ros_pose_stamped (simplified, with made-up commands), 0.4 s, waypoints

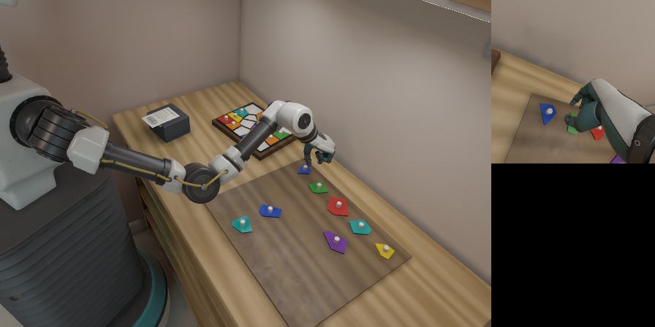R 566 -607 76, 0 0 -100, 75 -66 0, 11, tips 15 29 125, 15 66 126, 6 43 74, -10 40 66, -21 39 60. Base. Camera -219 -815 772, 63 37 -68, 54 -84 4
pose: {position: {x: 0.5664, y: -0.6071, z: 0.0759}, orientation: {x: -0.910, y: -0.414, z: 0.001, w: 0.001}}
gripper: {position: 0.0110}
thumb: {thumb_x: 0.0150, thumb_y: 0.0286, thumb_z: 0.1247}
index: {index_x: 0.0152, index_y: 0.0659, index_z: 0.1260}
middle: {middle_x: 0.0058, middle_y: 0.0434, middle_z: 0.0738}
ring: {ring_x: -0.0102, ring_y: 0.0400, ring_z: 0.0661}
little: {little_x: -0.0212, little_y: 0.0390, little_z: 0.0596}
base: {forward: 0.0000, left: 0.0000, turn_left: 0.000}

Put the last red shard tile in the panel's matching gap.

pose: {position: {x: 0.4987, y: -0.7160, z: 0.0658}, orientation: {x: -0.945, y: -0.326, z: 0.002, w: 0.001}}
gripper: {position: 0.0109}
thumb: {thumb_x: 0.0151, thumb_y: 0.0284, thumb_z: 0.1247}
index: {index_x: 0.0150, index_y: 0.0659, index_z: 0.1259}
middle: {middle_x: 0.0057, middle_y: 0.0434, middle_z: 0.0739}
ring: {ring_x: -0.0103, ring_y: 0.0402, ring_z: 0.0657}
little: {little_x: -0.0209, little_y: 0.0389, little_z: 0.0597}
base: {forward: -0.0003, left: 0.0000, turn_left: 0.000}
